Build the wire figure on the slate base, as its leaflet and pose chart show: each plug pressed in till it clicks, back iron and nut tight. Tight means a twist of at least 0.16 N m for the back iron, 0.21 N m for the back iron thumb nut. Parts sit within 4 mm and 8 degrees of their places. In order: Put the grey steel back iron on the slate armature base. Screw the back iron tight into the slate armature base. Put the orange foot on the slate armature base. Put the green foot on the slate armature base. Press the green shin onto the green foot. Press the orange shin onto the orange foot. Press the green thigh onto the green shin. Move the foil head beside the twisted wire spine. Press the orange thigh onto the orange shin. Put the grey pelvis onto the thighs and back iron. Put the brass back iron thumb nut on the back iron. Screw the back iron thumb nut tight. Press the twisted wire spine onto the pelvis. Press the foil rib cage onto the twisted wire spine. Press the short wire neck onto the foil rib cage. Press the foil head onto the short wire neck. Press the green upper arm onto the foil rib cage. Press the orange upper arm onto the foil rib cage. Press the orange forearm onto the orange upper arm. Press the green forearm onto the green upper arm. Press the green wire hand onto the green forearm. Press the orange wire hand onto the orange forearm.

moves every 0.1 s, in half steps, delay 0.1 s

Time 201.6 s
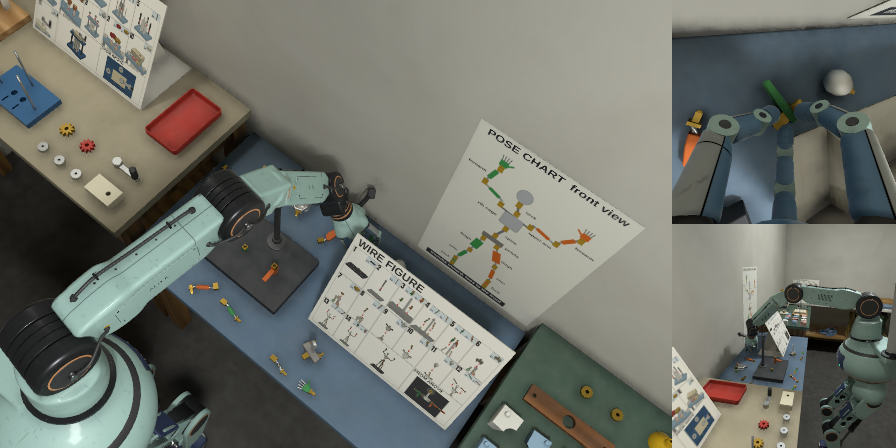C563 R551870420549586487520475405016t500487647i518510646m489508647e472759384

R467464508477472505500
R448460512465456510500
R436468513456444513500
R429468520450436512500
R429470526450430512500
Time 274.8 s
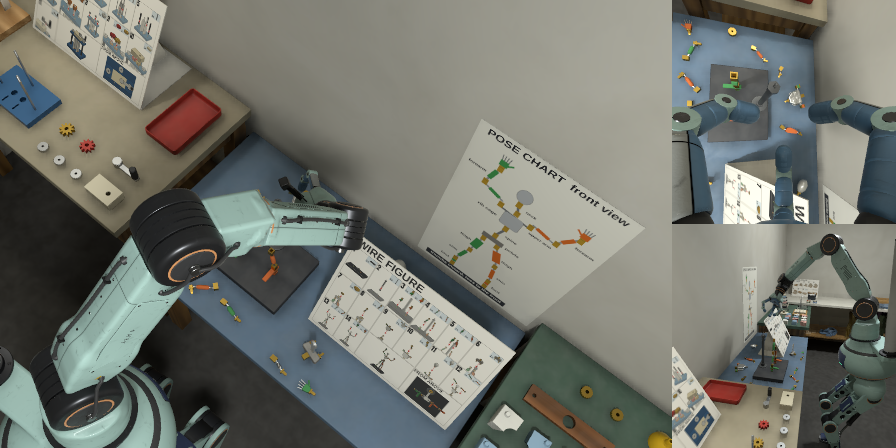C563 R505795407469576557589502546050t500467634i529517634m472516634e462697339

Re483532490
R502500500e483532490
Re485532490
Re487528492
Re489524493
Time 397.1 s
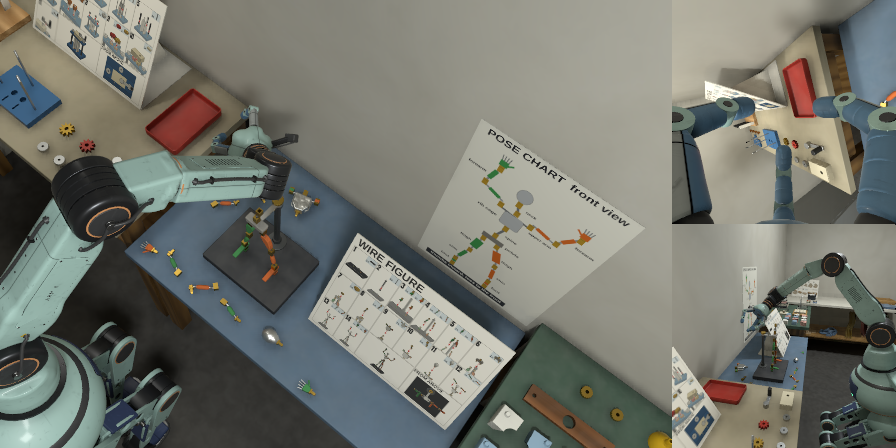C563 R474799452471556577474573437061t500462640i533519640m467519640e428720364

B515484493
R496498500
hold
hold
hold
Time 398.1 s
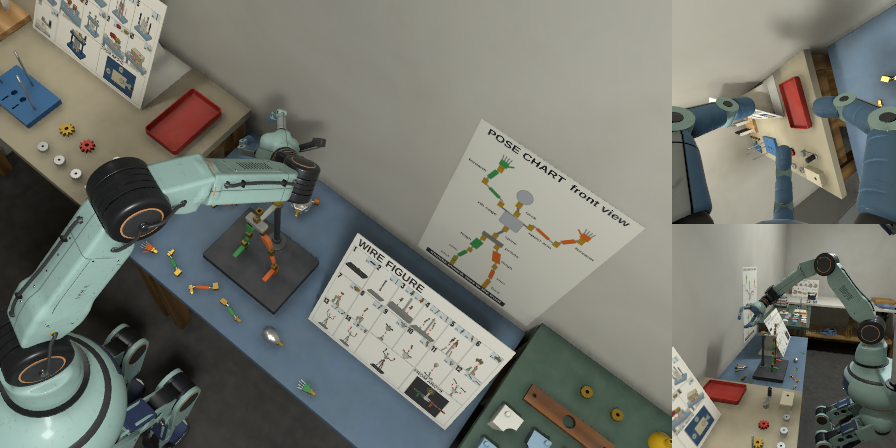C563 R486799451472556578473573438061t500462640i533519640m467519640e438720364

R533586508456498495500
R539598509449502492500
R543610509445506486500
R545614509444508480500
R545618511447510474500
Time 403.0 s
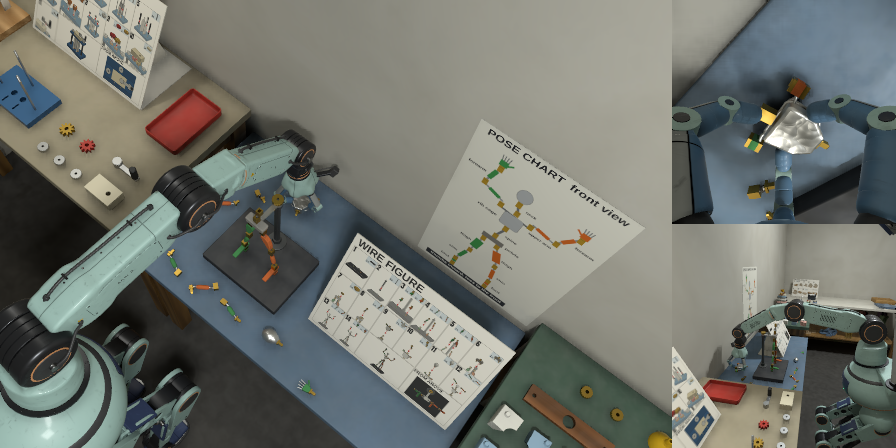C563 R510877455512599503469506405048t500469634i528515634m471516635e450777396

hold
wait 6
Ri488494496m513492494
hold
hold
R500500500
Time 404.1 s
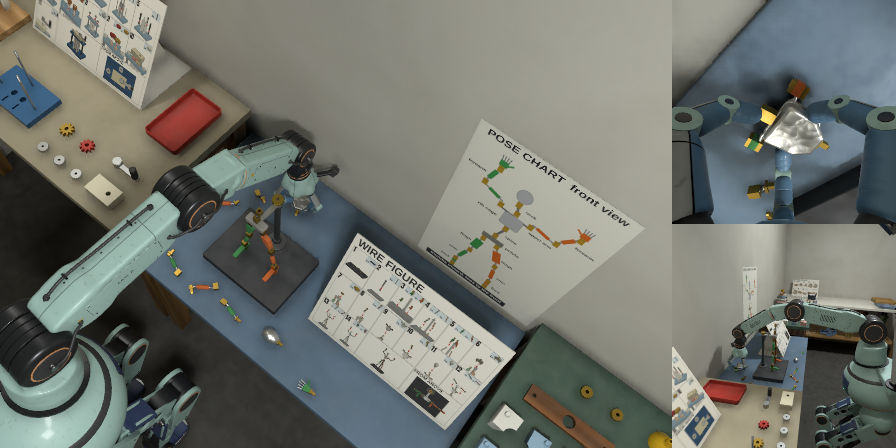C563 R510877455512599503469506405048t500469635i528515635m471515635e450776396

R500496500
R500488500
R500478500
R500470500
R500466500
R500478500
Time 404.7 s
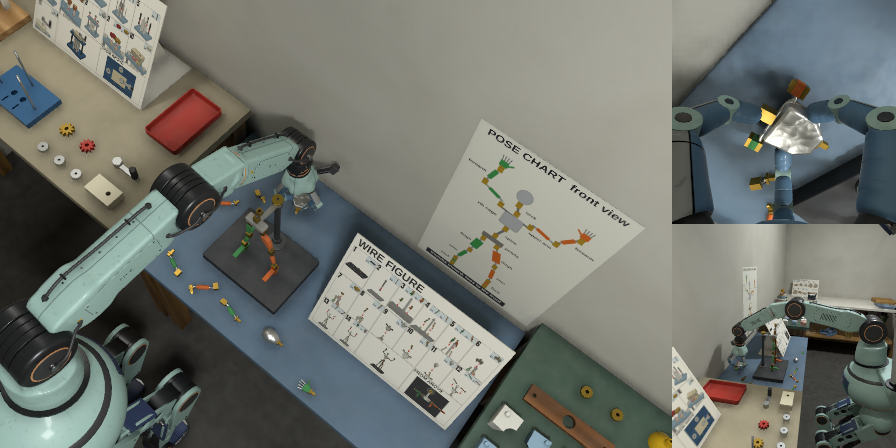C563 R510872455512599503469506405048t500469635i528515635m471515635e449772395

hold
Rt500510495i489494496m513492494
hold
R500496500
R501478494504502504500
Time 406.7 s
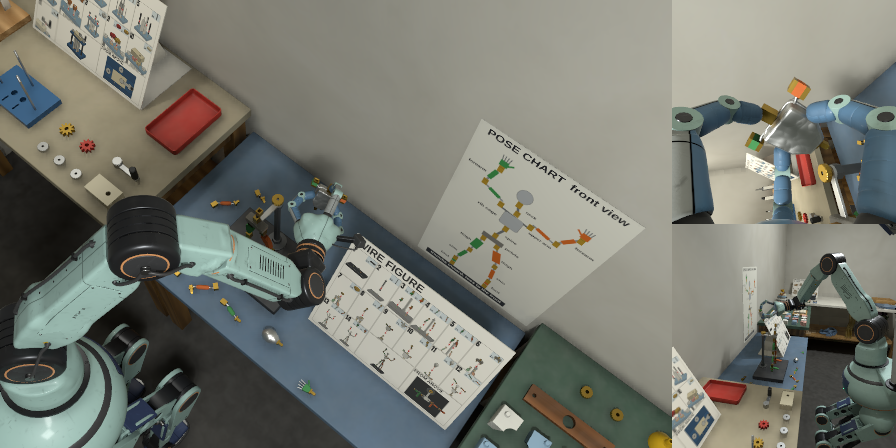C563 R521794410527519594465593491047t500469634i528515635m472514635e446719348

R504432410516556451500
R503440422509552459500
R501452436504542466500
R501464452499534474500
R501480472500520486500
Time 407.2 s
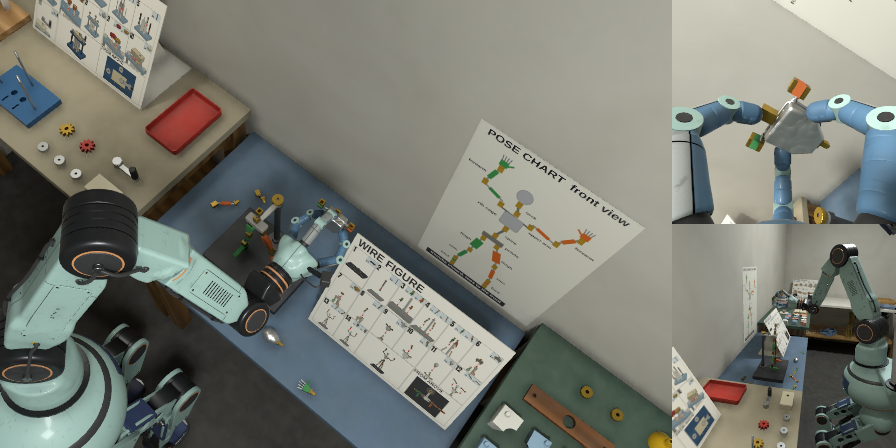C563 R523776387570491571506600507047t500469634i528515635m472515635e432709344

hold
hold
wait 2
Rt500510494i489492495
B499502500
B498507502
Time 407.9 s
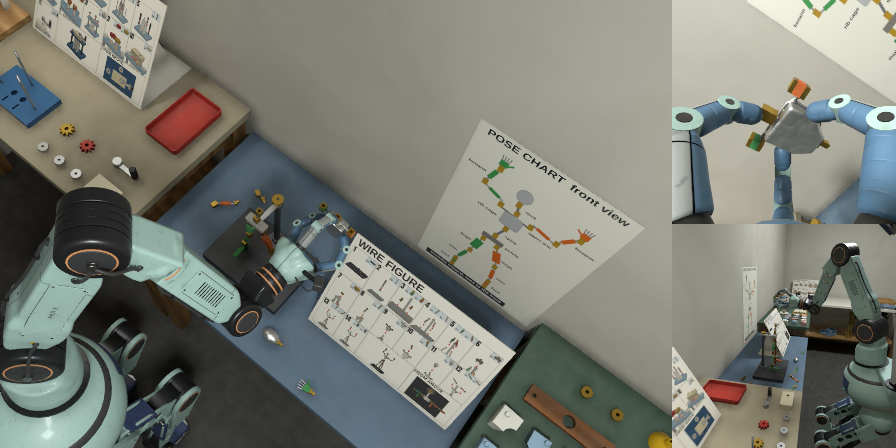C563 R523775386572489569508599508047t500469634i528515635m472515635e431709345

B497513504
B496520505
B495526506
B494530508
B493532509
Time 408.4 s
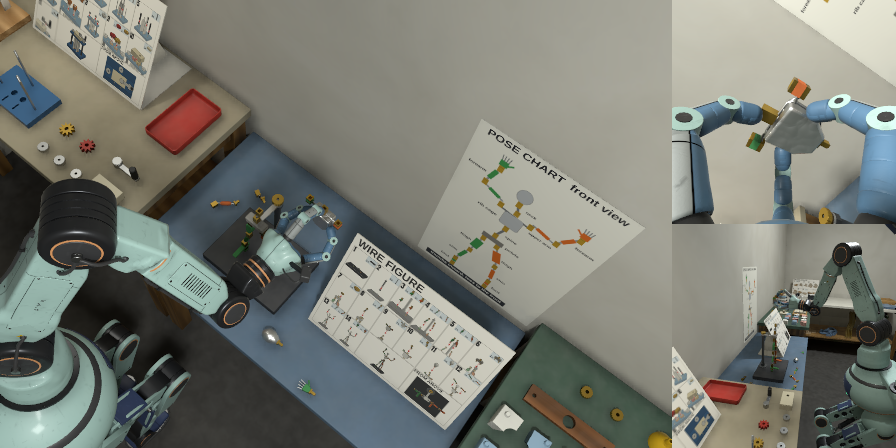C563 R515775391571489570508599508047t500470634i528515635m472515635e423709349

B493533509
B493533508
B493532508
B494528508
B495523507
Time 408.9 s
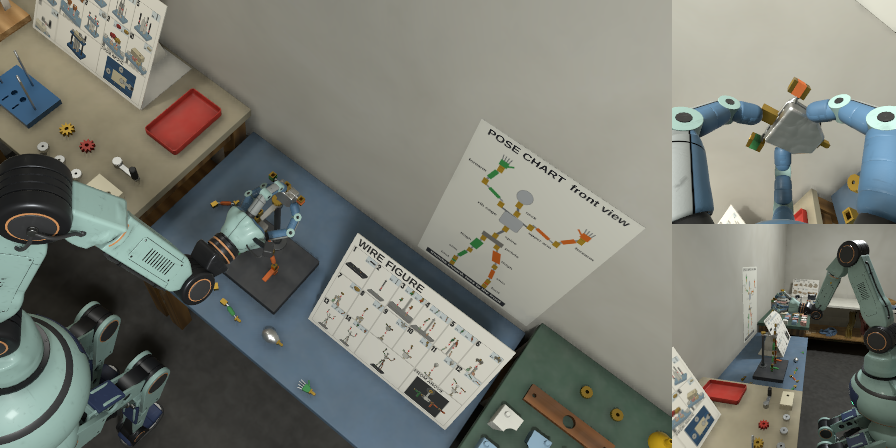C563 R494775404568489572508599508047t500470634i528515635m472515635e404709359

B496518505
B497511502
B499505501
hold
hold
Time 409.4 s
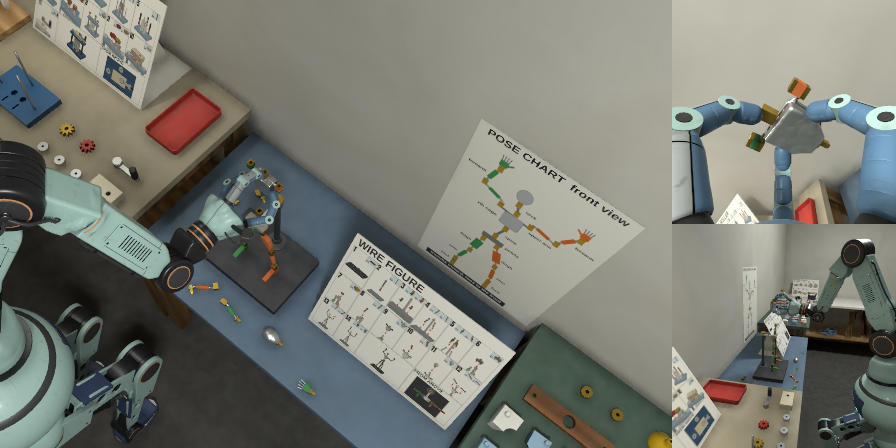C563 R487775408567489573508599508047t500470634i528515635m472515635e398709361

Ri490492496
hold
hold
hold
R504520500
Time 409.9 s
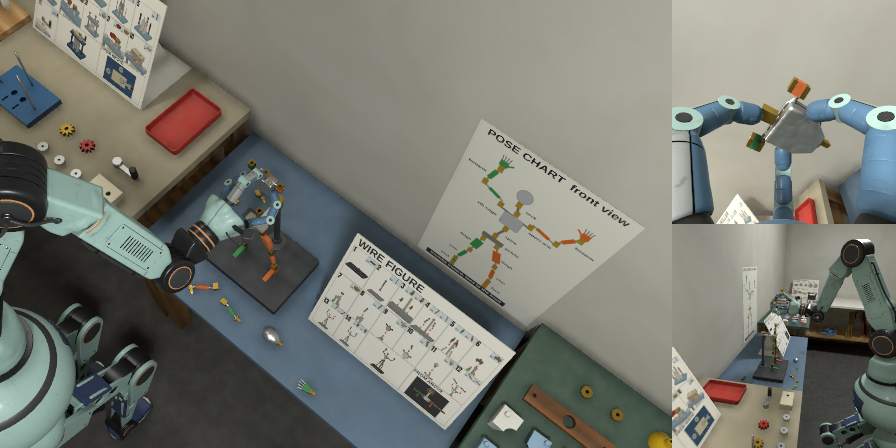C563 R487775408567489573508599508047t500470634i529515635m472515635e399709361

R506542499
R504548498
R498540500
R496522500
hold
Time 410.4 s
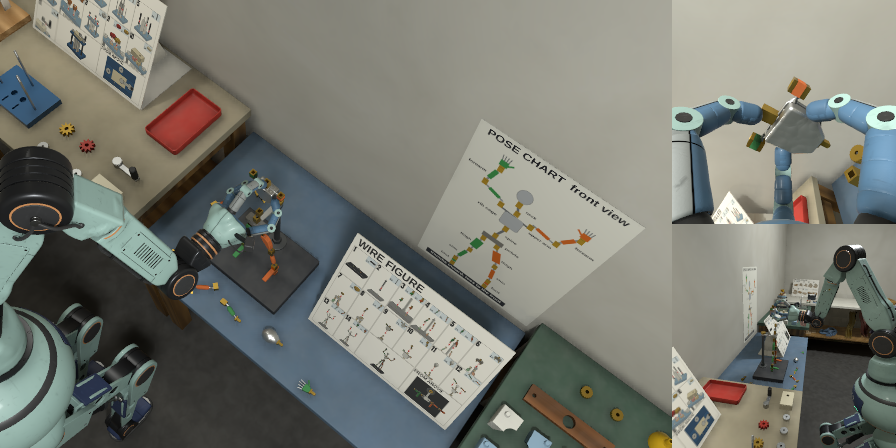C563 R488785408567489573508599508047t500470634i529515635m472515635e407714363

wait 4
R502500500
hold
hold
hold
R491504493500500502500
R484510484500498504500
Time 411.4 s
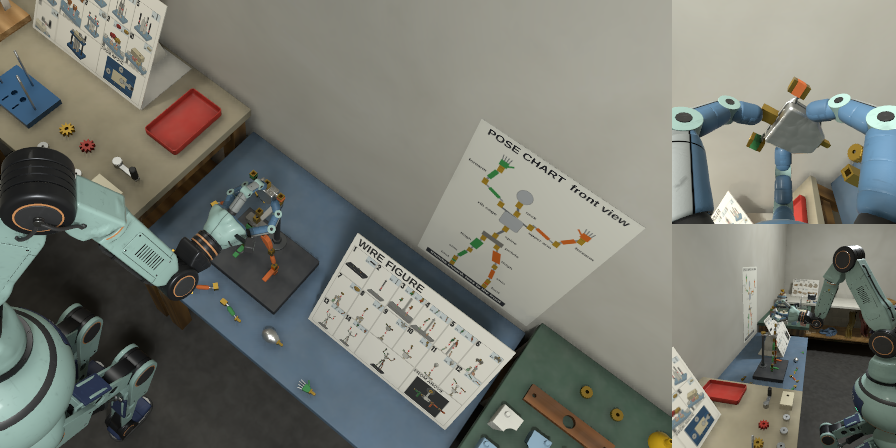C563 R488785408567489573507599508047t500470634i529515635m472515635e407714363

R482512484
R483512488500498502500
R491510493
R496506496
R500504500
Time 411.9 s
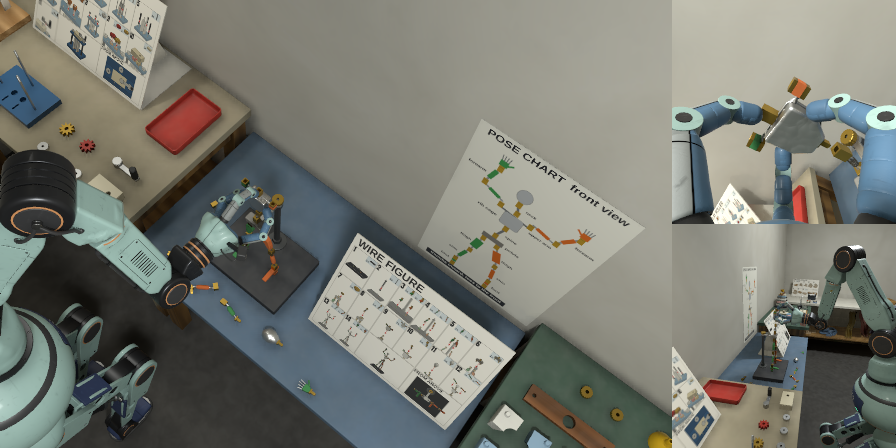C563 R484788405567491574505600508047t500470634i529515635m472515635e407714362

hold
hold
hold
R500502498502500500500
R500506498
R500512500
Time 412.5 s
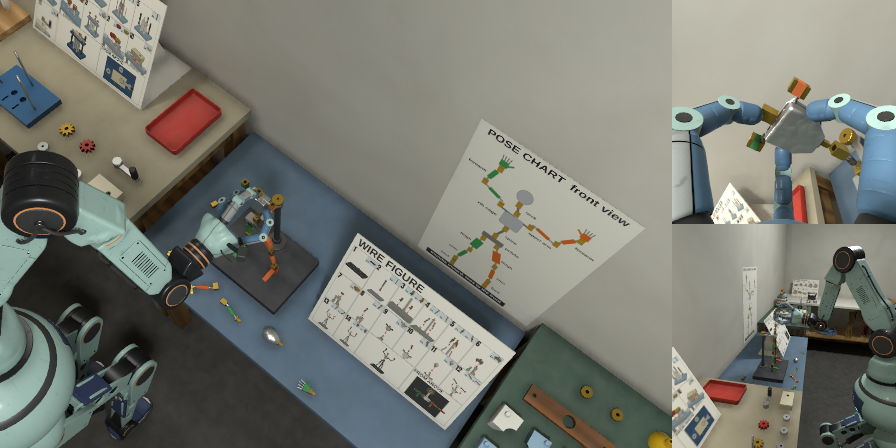C563 R484788405567490574505600508047t500470634i529515635m472515635e408715362

R500514500
R500512500i489493496m512492494
R500514500
R500514500
R500510500
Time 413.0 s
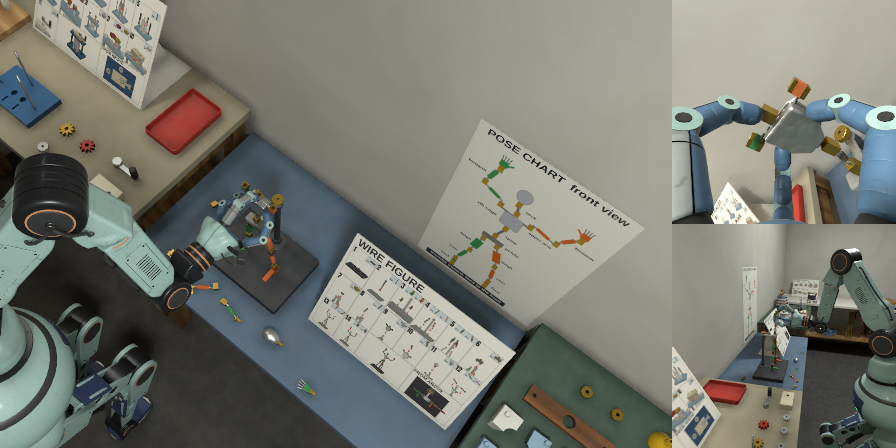C563 R484792405567490574505599509047t500469634i528515635m472515636e411717362

R500506500
R500504500500500502500
hold
hold
R500500498
R500498498
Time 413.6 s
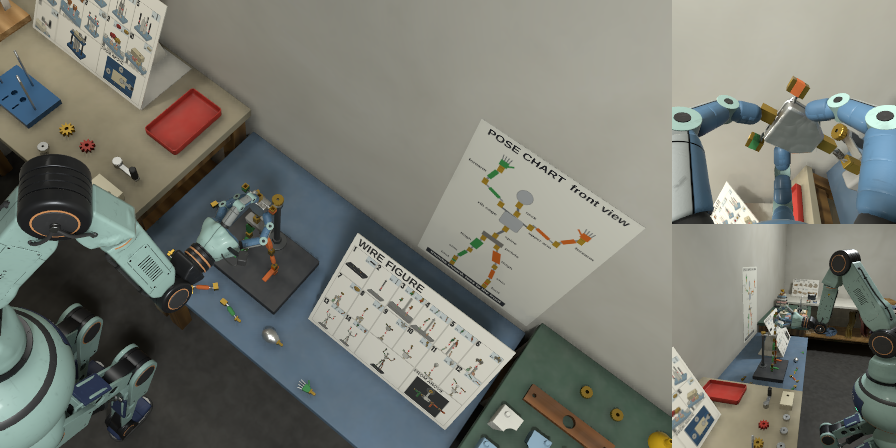C563 R484793405567490574505600509047t500469634i529514635m472514635e412718363

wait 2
Rt500505497i494497498m506496497
Rt500499500i500499500m500499500
R500498498t500499501i501501502m499501502
Ri501500502
R494498495
R485500486
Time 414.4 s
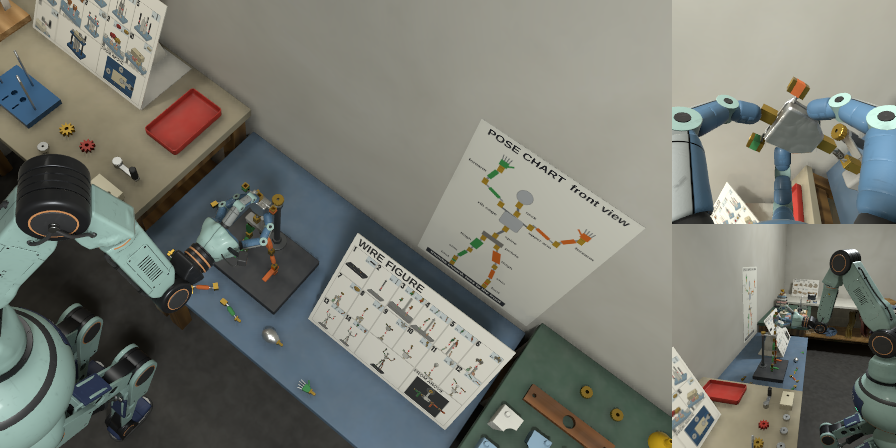C563 R484792404567491574505600509051t500468634i530515637m470516637e412717362

R486502484m501499500
R493502491
Rt500498502i499501499m500500499
R500500500t500497502i500502499m499501499
Rt500497502m499502500
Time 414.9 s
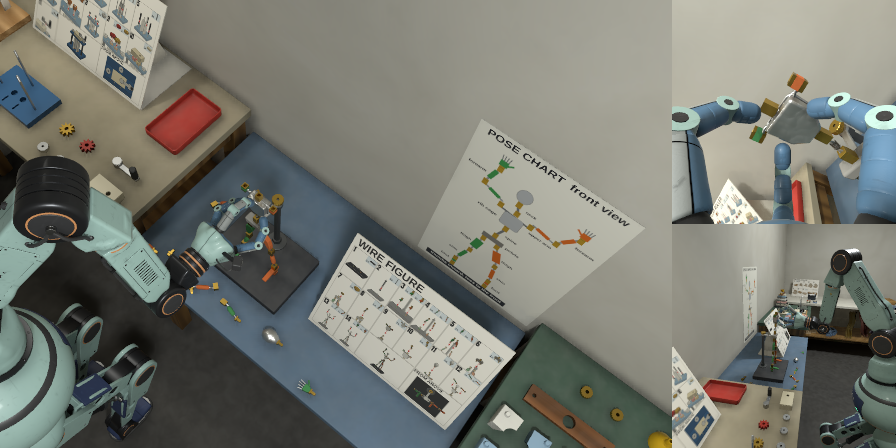C563 R482793402567491574505600509050t500468635i530515638m471515638e412717361

R489494493500496498500t500511497i492497496m508497496
R468484480503488494500t500512496i491496496m509496496
R452462482501468488500
R443434504500444480500i493497498m507496498
R444422530489424477500i495497499m505497499
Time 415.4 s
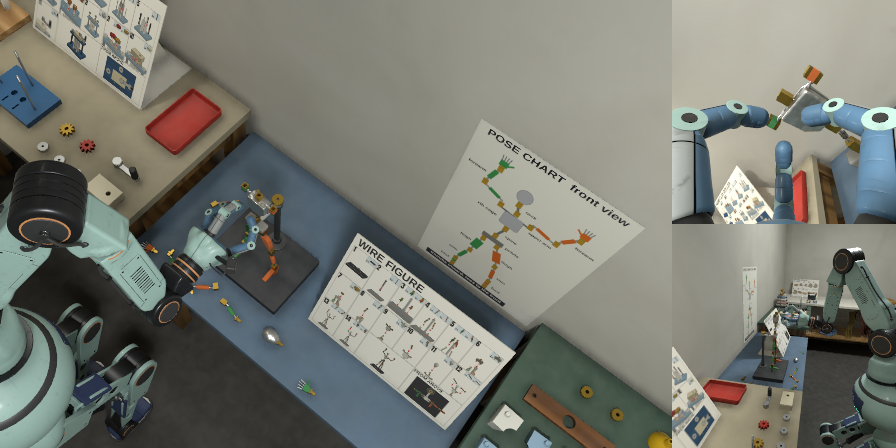C563 R475788400557487581508599510034t500477633i522513633m478513633e410715357

R450430553466414476500t500504500i496497500m505497500
R462456566444418478500t500506498i498499498m502499498
R477484576430430478500t500503500i499499500m501499500
R488512585420440477500t500501498i495497497m505497497
R496538590416450476500t500498501i501500501m500500501
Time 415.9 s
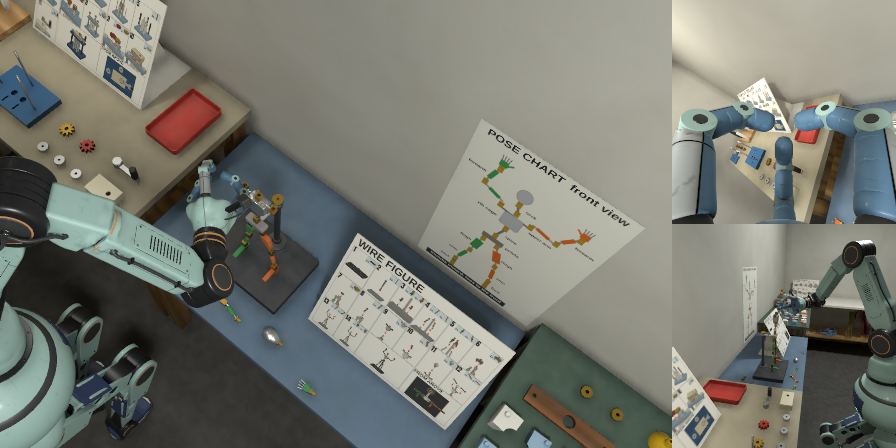C563 R462776417486525596530593480022t500482632i517510632m483509632e400709358

R502562591416460474500t500502499i497499499m503498499
R508586585422472477500t500500501i501501501m498501501
R513602576430484480500i501501501
R515612566438492483500
R517616558447498484500m499501501
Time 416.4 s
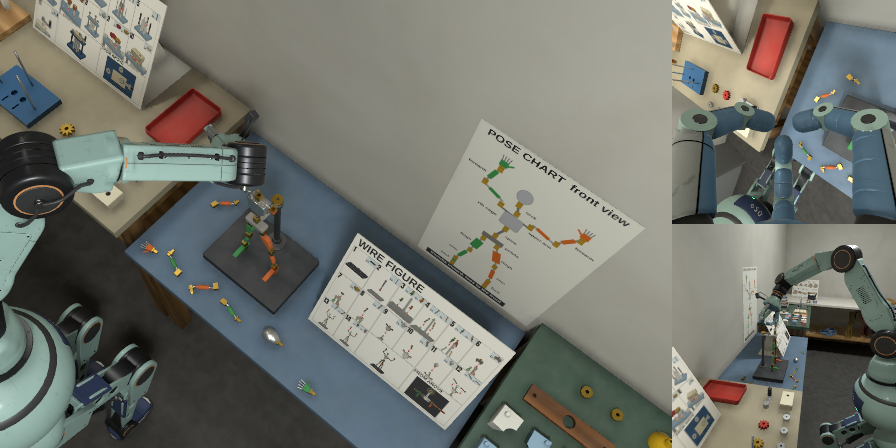C563 R463799438474584548556554437021t500482632i516509632m484509632e407719376

R522620555453504485500
R524624551461510488500
R527624545467514488500
R528624537473516487500
R530626534478516485500
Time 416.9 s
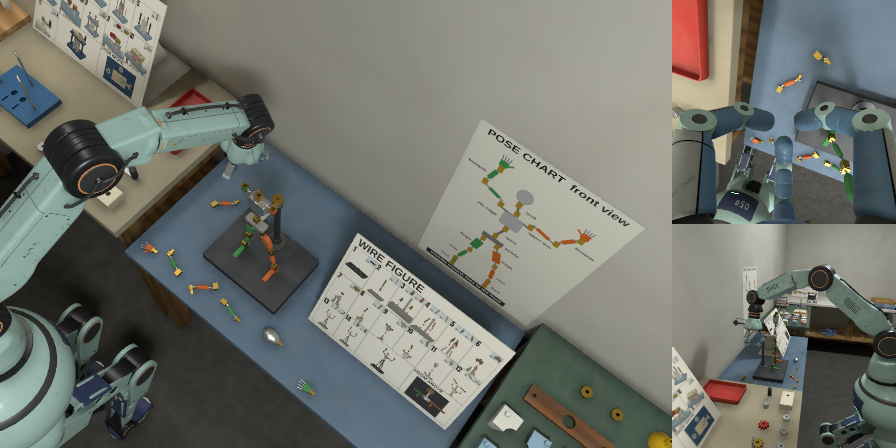C563 R470828451484597516556522420022t500481632i517510632m483509633e415736391

R529620529481516488500
R525608525487516488500
R520590518491516489500
R515574514493512489500
R511552509495508491500
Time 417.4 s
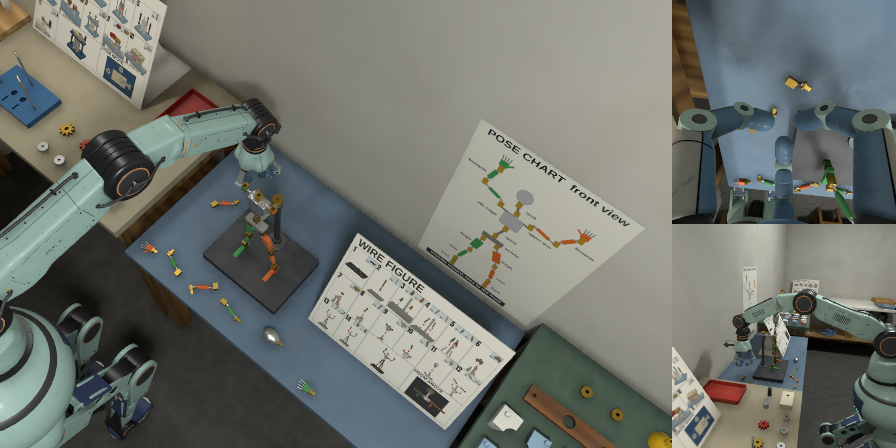C563 R477857459496600502544503410022t500481632i517510632m483509633e420761403

R506524503
hold
hold
hold
R500520500
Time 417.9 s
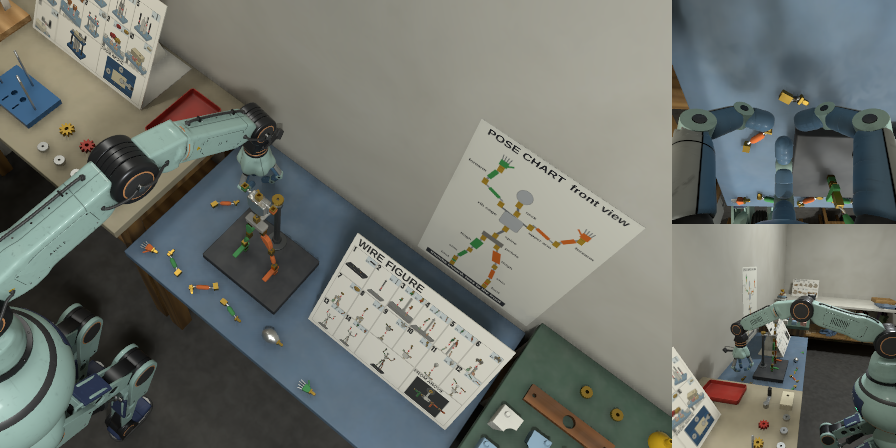C563 R479864460500600500541500409022t500481632i517510632m483509633e421767405

R500542500
R500552500502500500500
R500550500
R498548500
R500542502
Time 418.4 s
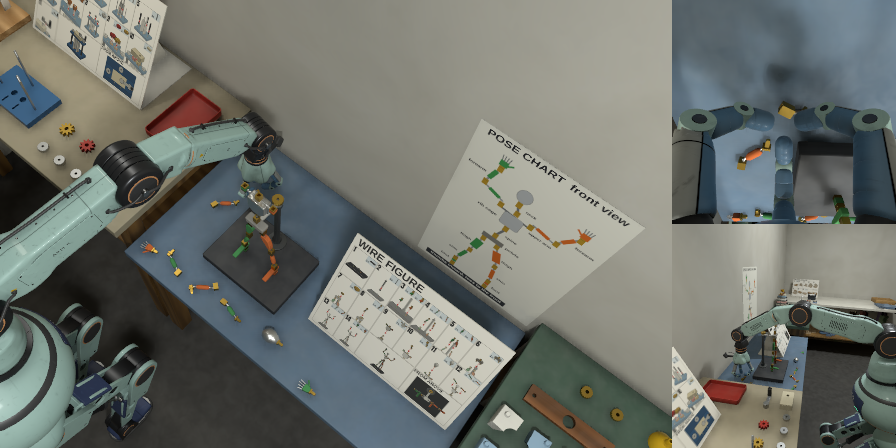C563 R479875460500600500541500409022t500481632i517510632m483509633e422775406

R500532500
R500524498
R500512500
hold
hold
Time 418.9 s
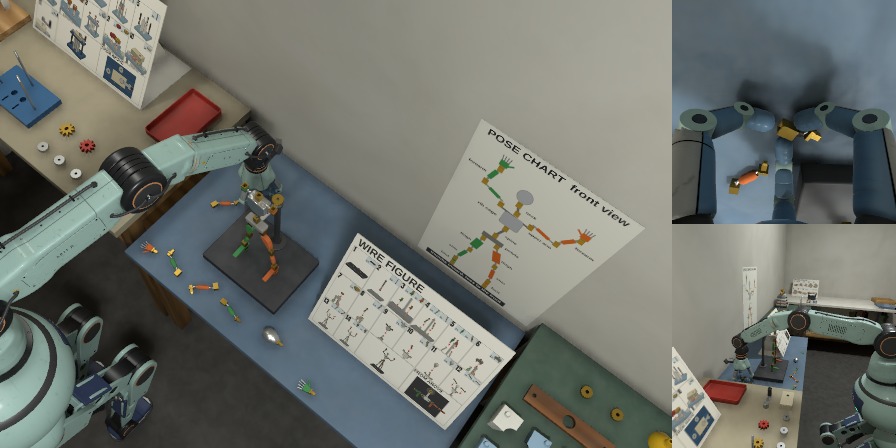C563 R479882460500600500541500409022t500481632i517510632m483509633e423779406

hold
Rt500505500i496498500m504498500
hold
Ri496498500m505497500
Rt500504500i496497500m505497500
Rt500504500i498499500m502499500
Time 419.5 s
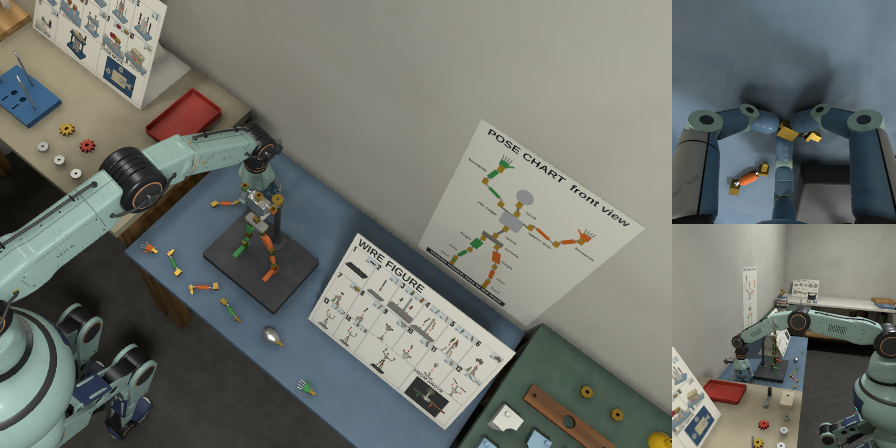C563 R479882460500600501541500409014t500486632i513508633m487507633e423779407

Rt500504500i500500499m500500499
Rt500499500i498499499m502499499
Rt500502497i493496495m507496495
Rt500505495i488494492m512493492
Rt500508494i486493490m514493490
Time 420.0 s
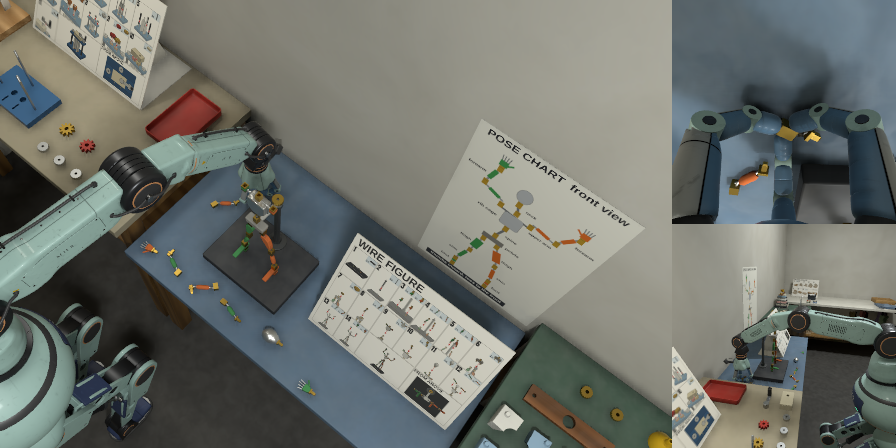C563 R479882460500600501541500409010t500489631i513506632m488505633e423779407

hold
hold
hold
hold
Rm515494490
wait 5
R500500500
R500498500
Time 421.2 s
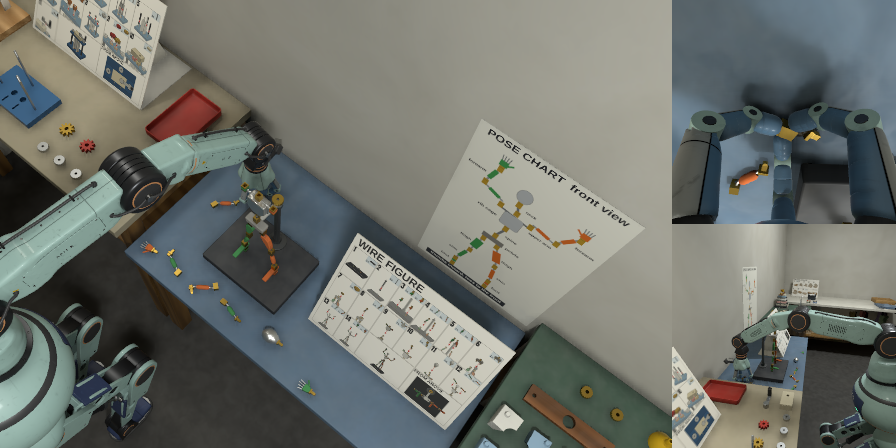C563 R479882460500600500541500409010t500489631i513506632m488505633e422779407

R500492500
R500484500
R502474500
R502468500t500507496i485495490m515494489
R500474500
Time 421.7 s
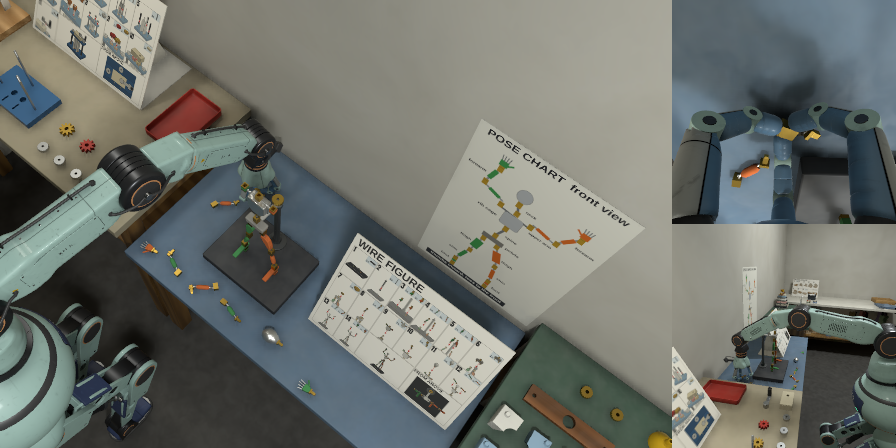C563 R479877460500600501541501409010t500489631i513506633m488505633e422775406

R500486500
R500496500
hold
hold
R502470496502508502500
R505436491506514505500
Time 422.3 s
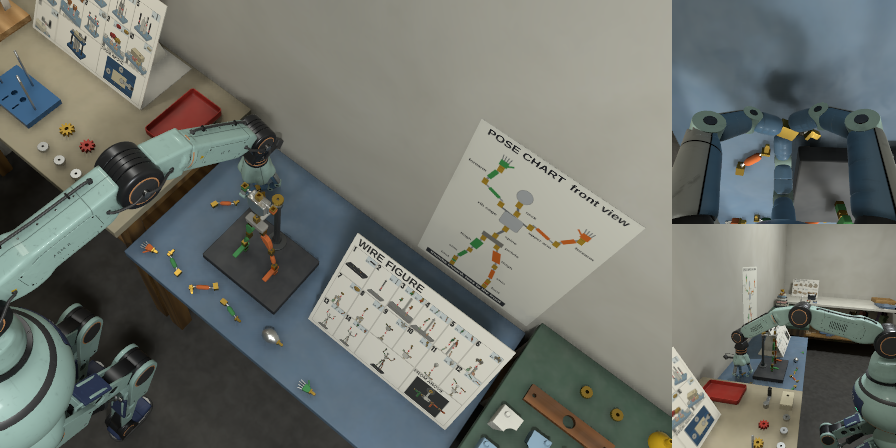C563 R479875460500600501541501409010t500489631i513506633m488506633e422774406

R510410481511524509500
R513396473515534514500
R516384468518540516500t500506497i484495489m516494488
R514378465520542518500
R514374463524542519500
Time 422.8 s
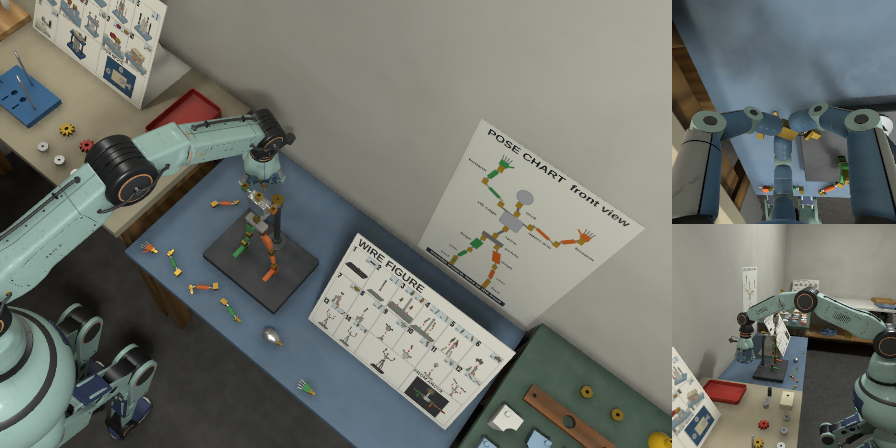C563 R482847454492599515513516402010t500490632i513506633m488506633e422751395

R516376464526540517500
R518378464527538513500
R516378464527536511500
R514380461531534512500
R515382457535534510500
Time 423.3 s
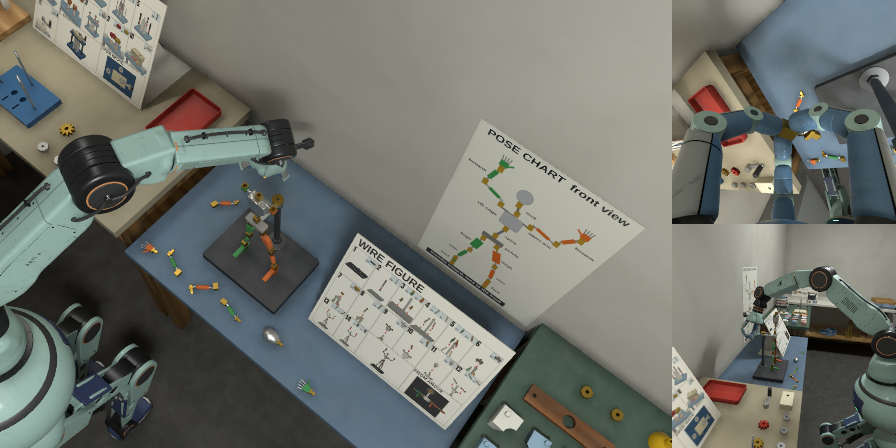C563 R486817445490591540478537410010t500490632i513506633m488506633e419733382

R516384451541536511500
R515386443549540510500
R515396437558540503500
R516406433563540491500
R512428433557536476500
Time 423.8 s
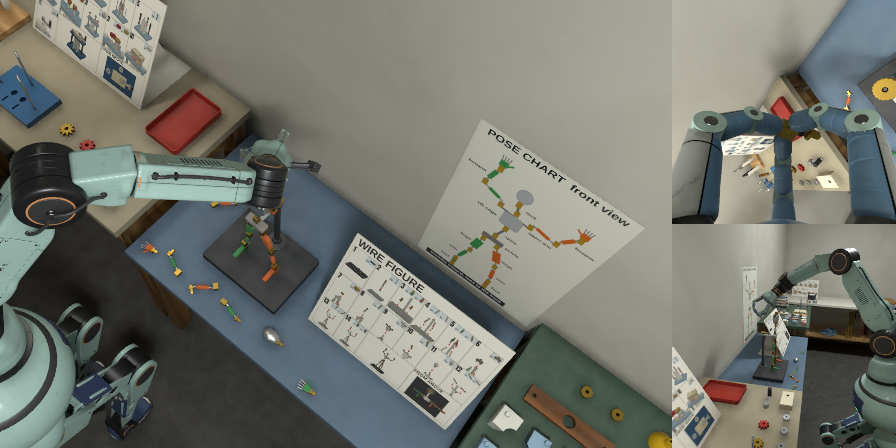C563 R490785432505565576448566446010t500490632i513506633m488506633e407715365

R505450436547532461500
R499468441534528452500
R492482449524526448500
R489490456514524451500
R488498462503524458500t500505497i483495488m517495487
